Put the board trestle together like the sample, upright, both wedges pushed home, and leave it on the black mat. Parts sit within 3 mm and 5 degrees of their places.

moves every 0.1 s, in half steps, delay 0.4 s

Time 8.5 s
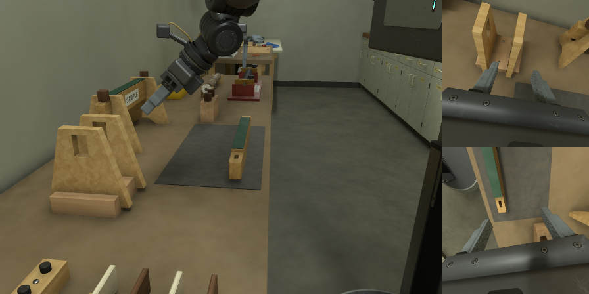C521 R504546534500600500401500484090e537452578 L458553441430571511515500599058e532476383

R514526474499388502496e487510485
R514526474499388502500 L500500500
R516528474500388500497
R515530476500388500500e484522482
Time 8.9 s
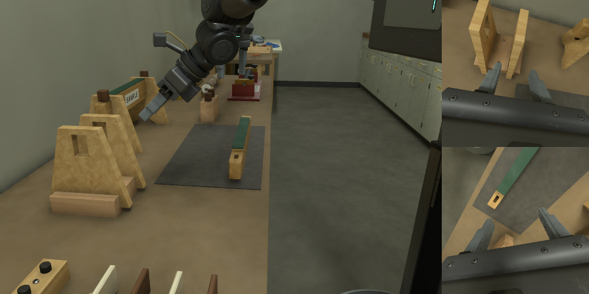C521 R507552529500600500442500419082e534455575 L457557441430571511515500599050e531479384

R516534474500388500500e483532485
R514538474500388500500
R515544472500388500500
R514550474499394502500
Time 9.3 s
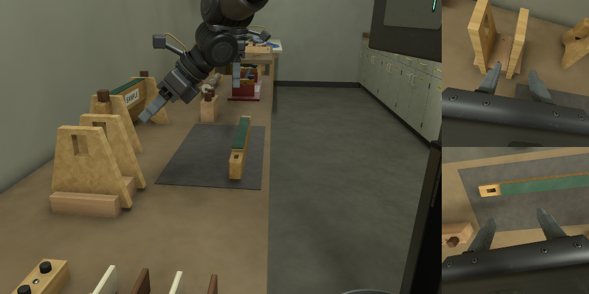C521 R511559523500600500527500404075e531458571 L457557441430571511515500599050e531479384

R514552474499404502497e483548483
R513542482500428500500
R508528488500456500500
R503512495500478500500
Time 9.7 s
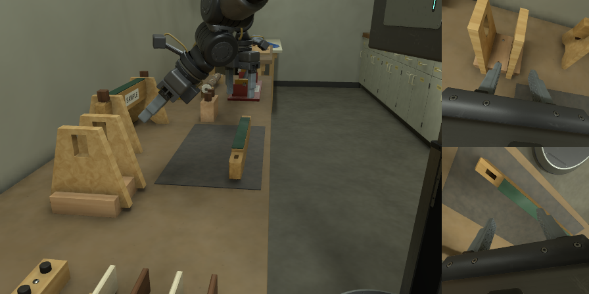C521 R513566518500600500582500443075e527464567 L457557442430571511515500599050e531479384

hold
hold
hold
hold
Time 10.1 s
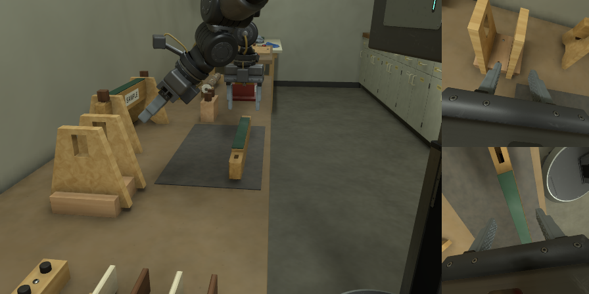C521 R515574515500600500599500485072e525470564 L456557442430571511515500599050e531479384

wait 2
R499506488 L494506499
R497514474 L484516501
R492528450 L468534503
R489542433500500500491 L453548502500498500495
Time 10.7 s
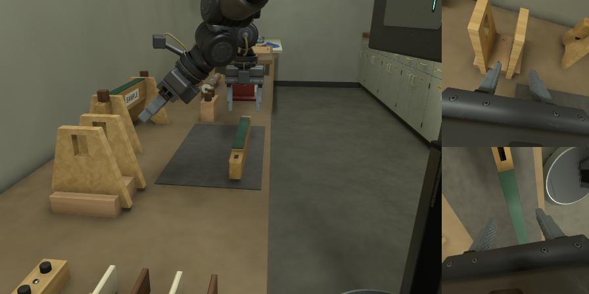C521 R515574515500600500599500486072e525470564 L456557441430571511515500599050e531479384

R489558429 L445558505
R490570436499500502480 L444558507500500500489
R494572451 L450550508
R497564463500500500489 L459540507499500502495
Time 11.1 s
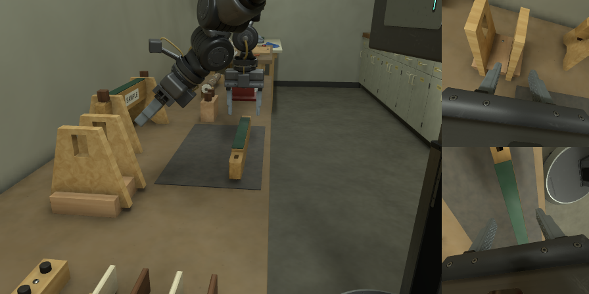C521 R514578508500600500599500486072e521475555 L452561442430571510515500599050e531484388

R498550477 L471530506
R500534487 L480520504
R500516496499500502500 L488510501
hold
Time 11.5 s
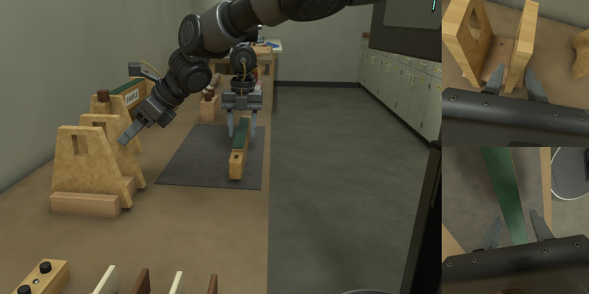C521 R512592496500600500599500486045e519486543 L441573443430571510514500599034e531495399

hold
R500500500500500500460 L502498501500500500466
R500500500500500500460
R500500500500500500460
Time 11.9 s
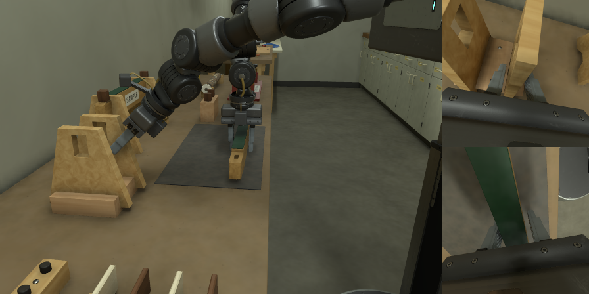C521 R512598493500600500599500486044e519490541 L437576444430571510514500599034e531499404

R500498500500500500460
hold
hold
hold
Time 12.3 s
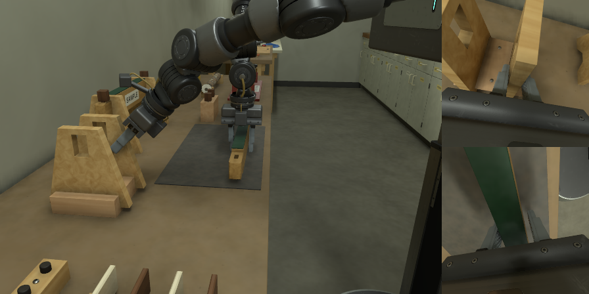C521 R512598493500600500599500486033e519490541 L437576444430571510514500599020e531499404

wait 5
R501484498 L503488499
R500468500 L505474498
R497446503 L509450500
R493428510 L520438500
R479426521e503438521 L548444507e495440458
R465436532e506446525 L577464514
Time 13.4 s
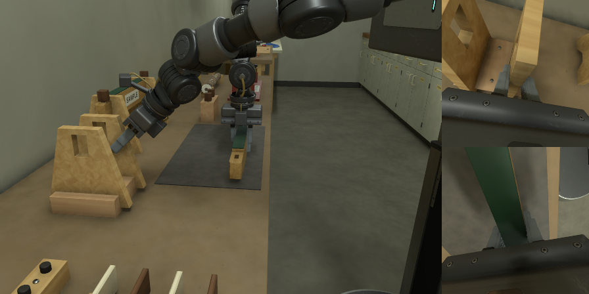C521 R512595493500600500599500486030e519488542 L438574444430571510514501599020e531497402

R457444540e508454530 L596486520
R453448544e510460536 L600498522
R451448543e510462527 L606506523
R455452541e510464522 L608506524
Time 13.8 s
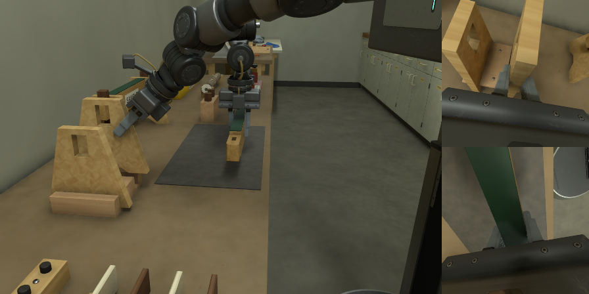C521 R508582497500600500599500486030e519478546 L446564445430571510514500599020e530486394

R465460532 L606506523
R478472523 L602508523
R489486510 L594516521
R497492503 L581526520
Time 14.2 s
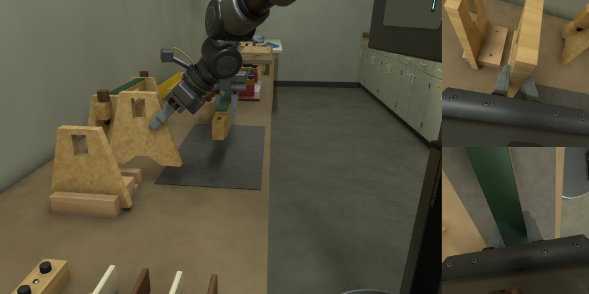C521 R499574505500600500599500486030e521470552 L465565449430571510514500599020e531483389

L566536515
L552540511502500501500
L538534509
L526524506
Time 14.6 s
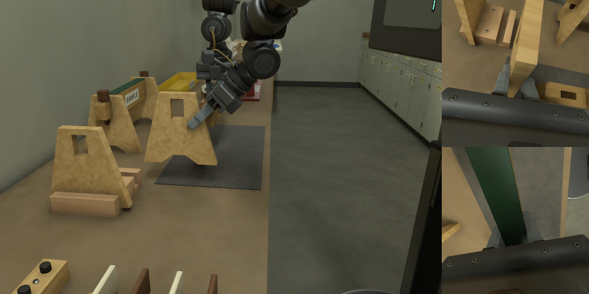C521 R495570509500600500599500486030e522468554 L484567453430571510514500599020e530487391

L514512502
L506504501
hold
hold
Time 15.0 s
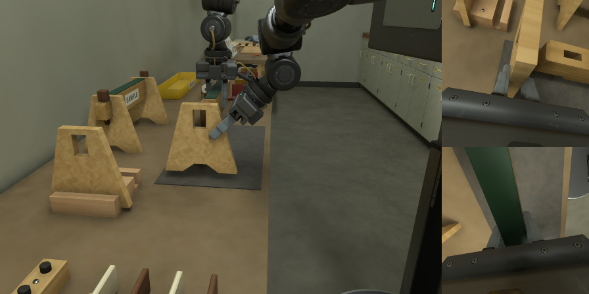C521 R495569509500600500599500486030e522468554 L494575455430571511514500599020e531493394

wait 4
L504494506497500501500
L505490513
R502498501 L506492520
L505496522
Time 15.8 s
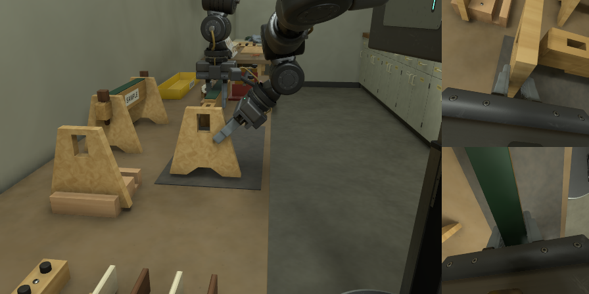C521 R495569509500600500599500486030e522468554 L495575456430571510514500599020e531493394

L506498529e501500536
L508498539e500498547
L509496553
L510498555
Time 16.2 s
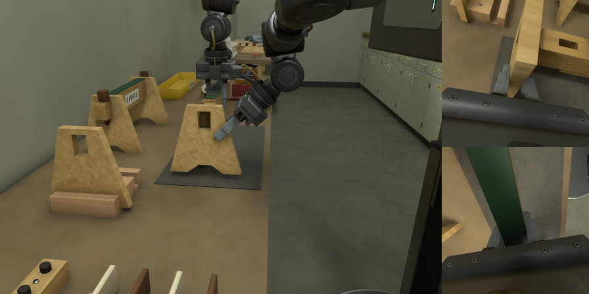C521 R495570509500600500599500486030e522468554 L495574458430571510514501599020e531493399

L509498553
L507498541
L505496527
L505498518
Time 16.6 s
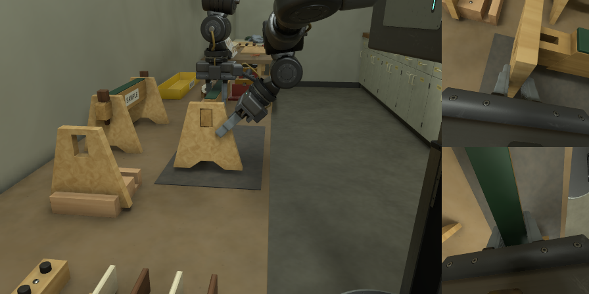C521 R495570509500600500599500486030e522468554 L497574469430571509514501599020e531494409

L503498508
L503498503
hold
hold
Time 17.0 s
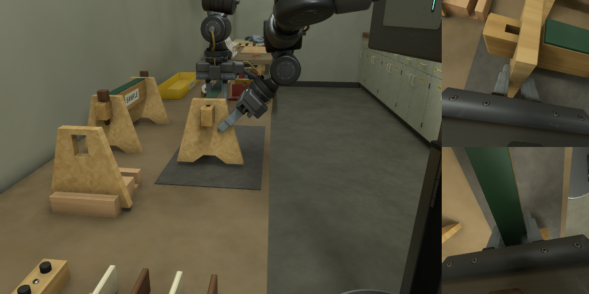C521 R495570509500600499599500486030e522468554 L497574475430571509514501599020e532495415

L502498501500500500520
hold
hold
hold
L505492498
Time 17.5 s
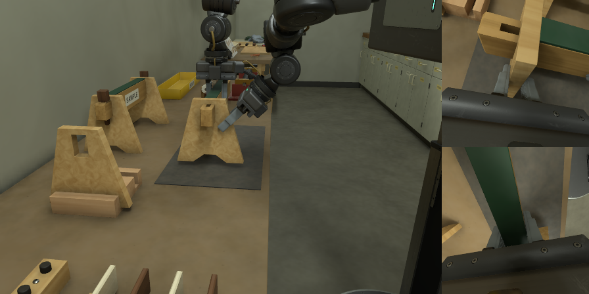C521 R495570509500600500599500486030e522468554 L497574476430571509514501599025e532495416

L510482498
L519462498e498466510
L530440496e499430526
R503492499500504500500 L532430478499500502504e501400522
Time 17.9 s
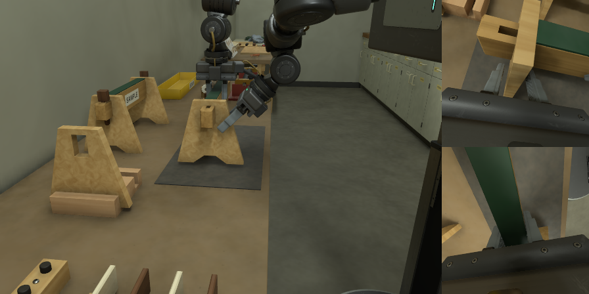C521 R495570509500600501599500486030e522468553 L498574476430571509514501599040e532495416

R504492502499514502500 L520436448e502388492
R502494501499530502500 L499450416498500499509e498400457
R502496501500548500500 L481468399e495436412
R501494503498562499500 L458480397e494468385
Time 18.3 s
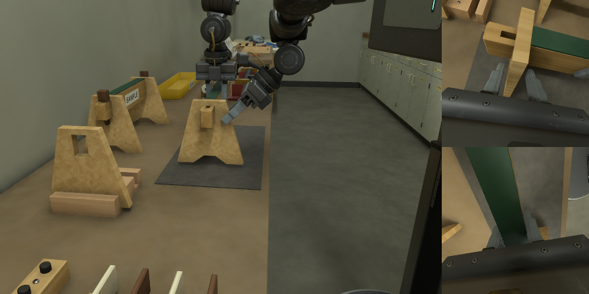C521 R495570509500600501599500485030e522468553 L503564474430571510514501599040e532483419

R502496505498572499500 L439490403e498492371
R501496507499574502500 L426494417e504504376
R502496510499576502500 L418500429502500501500e510506392
R502494510499576502500 L412500433502500501500
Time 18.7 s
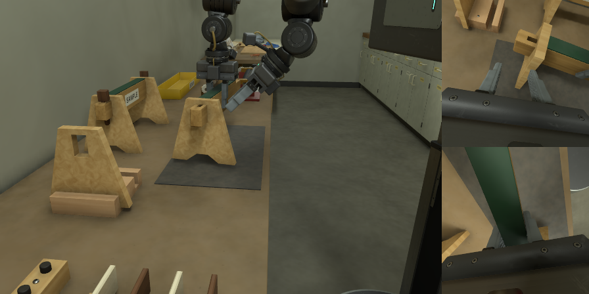C521 R495570510500600501592500460030e522470555 L501557459430571509515501599049e531468404

R503494508499576502500 L410500432
R504494506499576502500 L410500432
R502494505499576502500 L410502432
R503496508500574500500 L413502435
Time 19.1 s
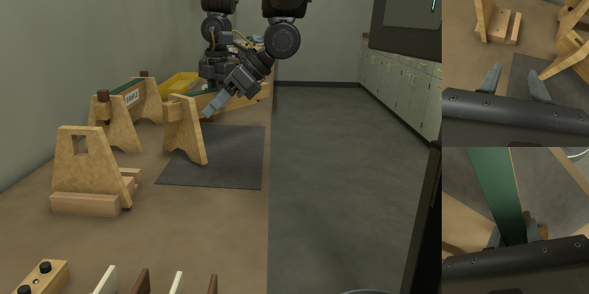C521 R495570511500600501557501418030e522473558 L485556442430571509514501599049e532469382

R502494510500576500500 L420502441502500501500e506510477
R503494508499576502500 L436500453
R503496508499576502500e504494511 L456498466
R503496508499574502500e503486503 L478498481
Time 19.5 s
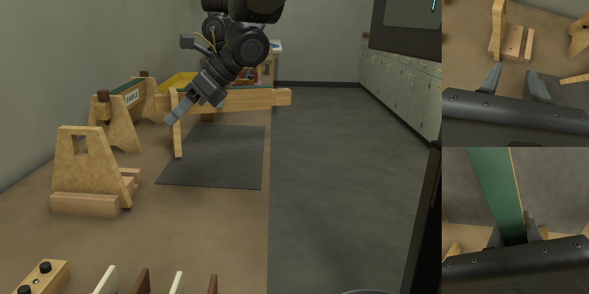C521 R496570512500600501505501400030e523476561 L466556428430571509514501599049e535472371

R503492508499574502500 L493498492
R503492508500574500500
R503492508500574500500e503496508
R502494510502576501500e501488498
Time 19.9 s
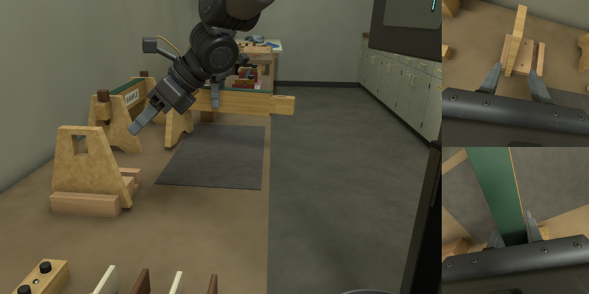C521 R496570515500600500446500416030e524476563 L454557419430571510514500599049e535474369

R503494508502576501500e502492505
R504496506502574501500
R502494505500568500500e503502508
R501496507500554500500e501488498
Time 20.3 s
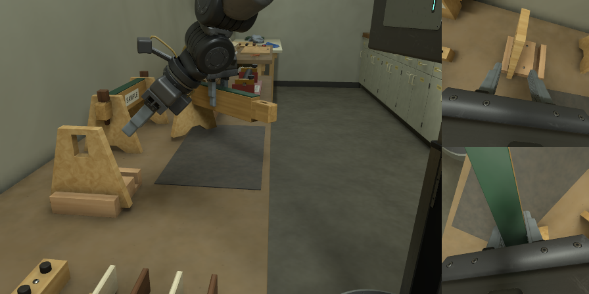C521 R496570516500600500410500456030e524476564 L453557419430571510514500599049e535474369

R502494505502538501500e500482496
R504494502502522501500
R503494499
hold
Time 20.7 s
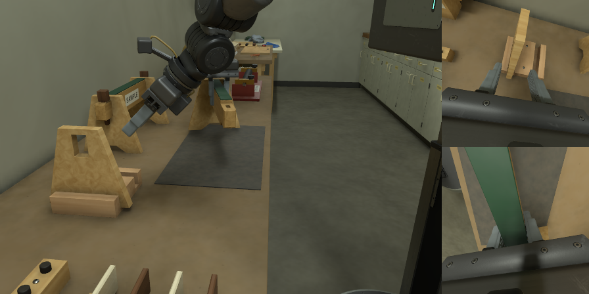C521 R496570518500600500400500504030e525476565 L454557419430571510514500599049e535474369

hold
hold
R502494501503502499500
hold
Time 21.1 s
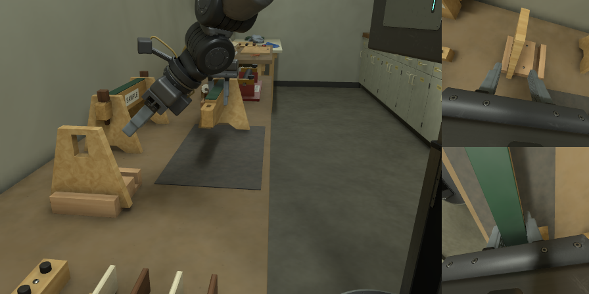C521 R496570518500600500401500514030e525475565 L453557419430571510514500599049e535474369

hold
R501494498500500500500 L503498499
L503498499
hold
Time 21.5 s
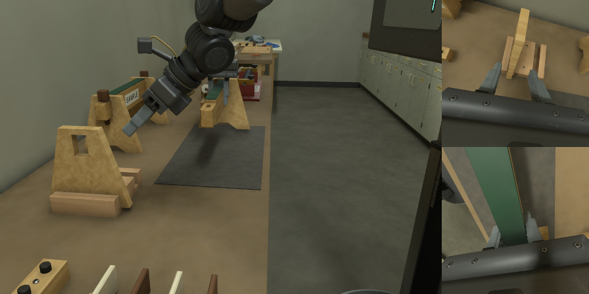C521 R496570518500600501401500514030e525475565 L453557419430571510514500599049e535474369

hold
L494506499
L484516501
L470532504
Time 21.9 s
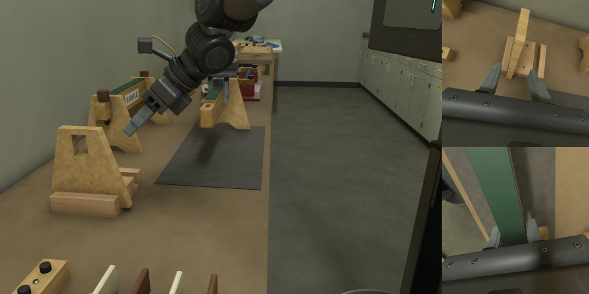C521 R496570518500600501401500514030e525475565 L454557419430571510514500599049e535474369

L456546504500502500496
L446556508
L444556507500500500490
L450550508
L458542505499500502495e496562547
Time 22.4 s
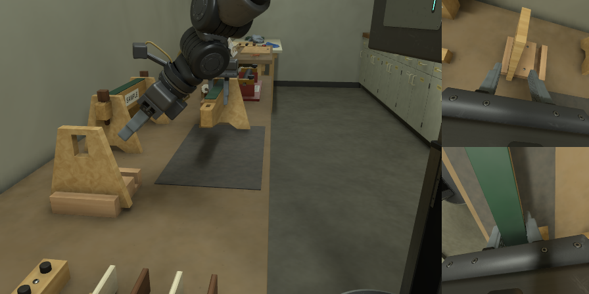C521 R496569518500600501401500514030e525475565 L448563420430571510515500599049e534480374

L471530504e499550535
L482520501
L491508500
hold
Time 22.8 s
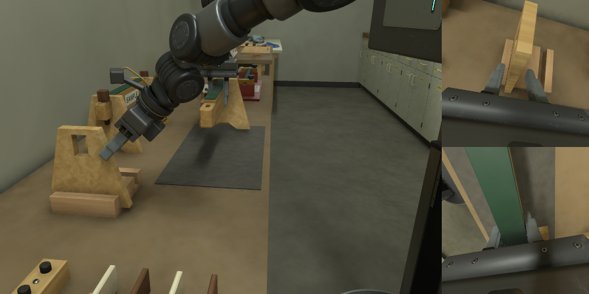C521 R496570518500600501401500514030e525475565 L438572421430571510515500599034e532492384

hold
L502498501500500500466
hold
hold
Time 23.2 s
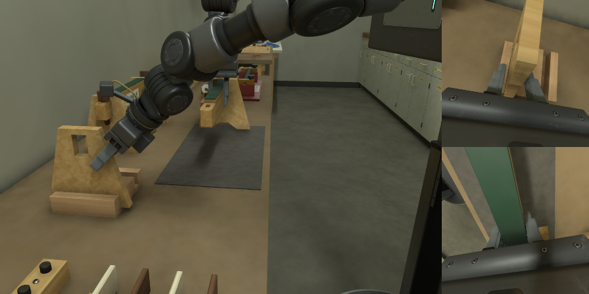C521 R496570518500600501401500514030e525475565 L434576421430571510515500599034e532497388

hold
hold
hold
L503488499
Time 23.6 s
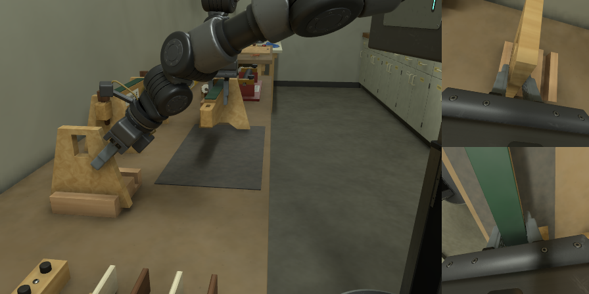C521 R496570518500600501401500514030e525475565 L434576421430571510515500599020e532497388

L505474498
L510450498
L521436503
L544442520
L568464538
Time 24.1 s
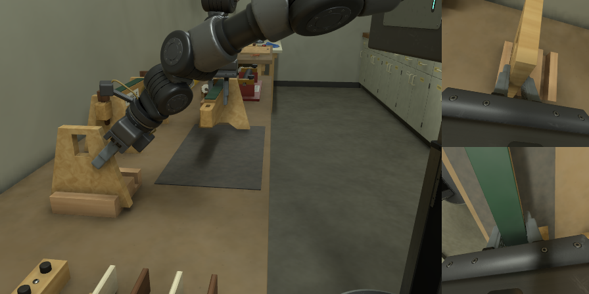C521 R496570518500600501401500514030e525475565 L435573421430571510515500599020e532495387

L584486552
L588496556
L593504561e498486504
L593504561
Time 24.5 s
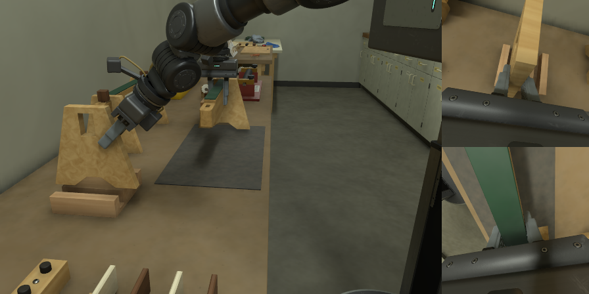C521 R496570518500600501401500514030e525475565 L444564426430571510515501599020e532485380

L592504558
L594504559
L592506558
L590510557
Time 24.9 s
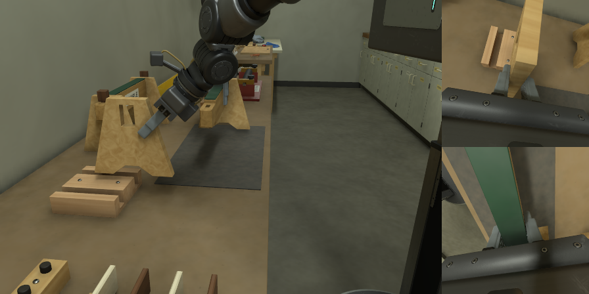C521 R496570518500600501401500514030e525475565 L460564437430571510515501599020e532482380

L585518550
L575526542503498499500e494522546
L563534527
L552538517
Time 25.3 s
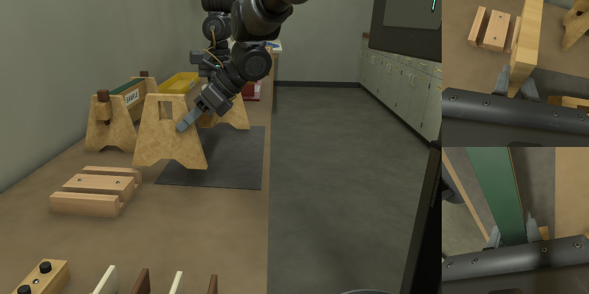C521 R496570518500600501401500514030e525475565 L479566448430571510515500599020e531484386

L538532509502500501500
L526524506
L514510502
L506502501
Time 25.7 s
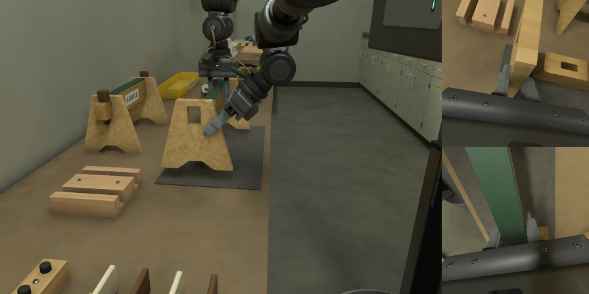C521 R496570518500600501401500514030e525475565 L492572455430571511514499599020e530489393

hold
hold
hold
L502494505499500502500
